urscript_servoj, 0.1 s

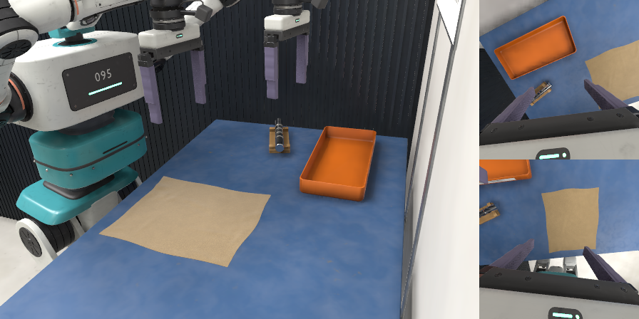R joints 126 11 -91 88 -55 97 -98, 371 10 231, 0 0 -100, -5 -100 0, 128. L joints 133 32 -120 73 125 -97 30, 513 246 231, 0 0 -100, -5 -100 0, 128. Torso joints 290. Base. Camera 939 -599 515, -50 73 -45, 84 54 -5
servoj([2.1914, 0.1857, -1.5821, 1.5407, -0.9617, 1.6864, -1.7048]) # right
rq_move(0) # right
servoj([2.3195, 0.5662, -2.0922, 1.2707, 2.1730, -1.6959, 0.5270]) # left
rq_move(0) # left
set_torso([0.290])
set_base([0.000, 0.000, 0.0000])

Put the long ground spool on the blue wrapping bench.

servoj([2.1938, 0.2733, -1.6133, 1.6399, -0.9630, 1.6545, -1.5644]) # right
rq_move(80) # right
servoj([2.3188, 0.6656, -2.0765, 1.3809, 2.1240, -1.6851, 0.3830]) # left
rq_move(80) # left
